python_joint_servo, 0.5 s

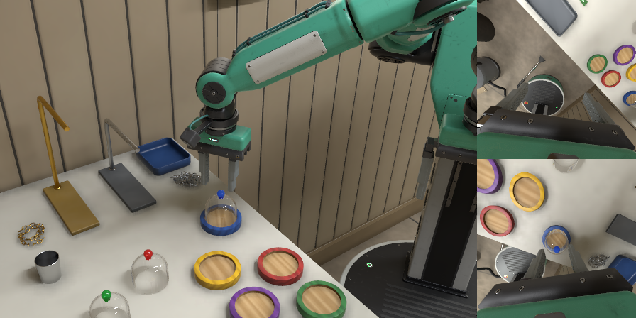R joints 121 -11 123 108 -115 -58 -81, 490 -507 113, 0 -1 -100, 0 -100 1, 45. L joints 104 5 -87 80 103 -97 76, 571 -85 249, 0 0 -100, 0 -100 0, 110. Torso joints 553. Camera 1262 -183 710, -79 -29 -55, -36 93 2
right.servo_j([2.115, -0.193, 2.144, 1.884, -2.009, -1.012, -1.408])
right.gripper.move(0.045)
left.servo_j([1.818, 0.091, -1.515, 1.394, 1.798, -1.690, 1.325])
left.gripper.move(0.110)
torso.move(0.553)

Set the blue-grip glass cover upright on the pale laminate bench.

right.servo_j([2.079, -0.174, 2.177, 1.909, -1.950, -0.959, -1.460])
left.servo_j([1.818, 0.092, -1.515, 1.395, 1.798, -1.690, 1.325])
